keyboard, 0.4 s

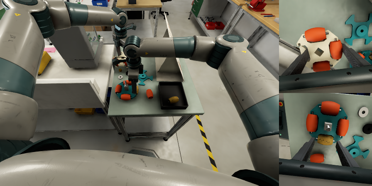R -26 524 399, 0 100 0, 5 0 100, 72. L -103 501 614, 0 100 0, 67 0 -74, 106. Base. Head 8 56. Camera 589, 0 83 55, 100 0 0

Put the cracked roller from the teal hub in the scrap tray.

R> d1 f16 s1 L> x40
